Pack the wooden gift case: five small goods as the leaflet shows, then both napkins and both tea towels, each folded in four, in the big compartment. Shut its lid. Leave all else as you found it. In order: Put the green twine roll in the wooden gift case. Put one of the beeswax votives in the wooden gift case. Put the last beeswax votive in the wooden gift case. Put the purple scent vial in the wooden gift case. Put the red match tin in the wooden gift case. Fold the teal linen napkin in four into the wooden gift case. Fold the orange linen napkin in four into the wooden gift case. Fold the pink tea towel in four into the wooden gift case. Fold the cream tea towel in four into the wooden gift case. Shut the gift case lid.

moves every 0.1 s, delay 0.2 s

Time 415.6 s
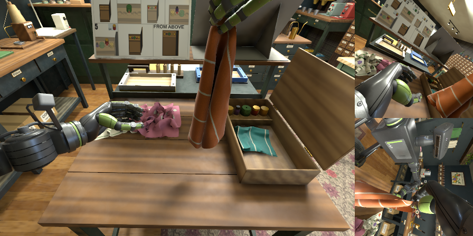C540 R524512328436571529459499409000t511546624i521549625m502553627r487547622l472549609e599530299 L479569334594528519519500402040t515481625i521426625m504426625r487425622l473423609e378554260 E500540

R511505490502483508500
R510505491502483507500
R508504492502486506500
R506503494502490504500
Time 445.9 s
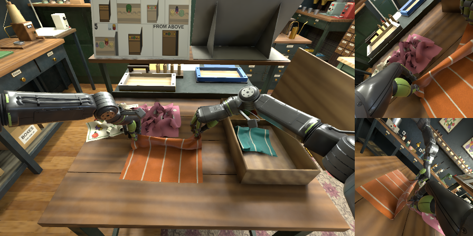C540 R524612361466594502406467490000t511546624i521550626m502553628r487547622l472549609e602571299 L464620362505599485478486403000t516459625i522446626m504451626r487453622l472451610e407539297 E500540

R501518516498501496500 L502506503
R500515513499501497500 L501505502
R500511508499501497500 L501504501
R501506503 L501503500
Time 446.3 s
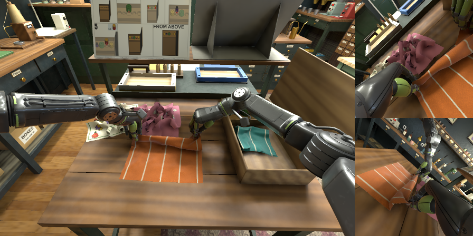C540 R525620368472596498404472493000t511546624i521550626m502553628r487547622l472549609e592572304 L464622364505599485478486403000t516459625i522446626m504451626r487453622l472451610e408541298 E500540

Le498498498
R501500499501500500500
hold
hold
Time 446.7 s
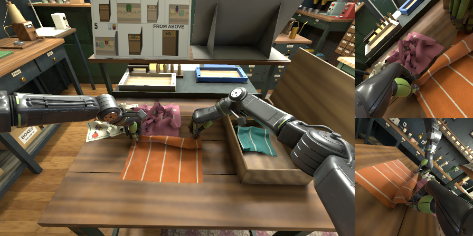C540 R525621369474597498404474493000t511546624i521550626m502553628r487547622l472549609e587572306 L464623364505599485479486403000t516459625i522446626m504451626r487453622l472451610e409541298 E500540

hold
hold
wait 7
Rt507527487i498483492m503489493r500502500l500501500 Lt502471486i498516493m501509495r500499500l500499500
Rt505509495i499498498m502501497r500507500l498508501 Lt501488494i499503497m500497498r499490501l499493501
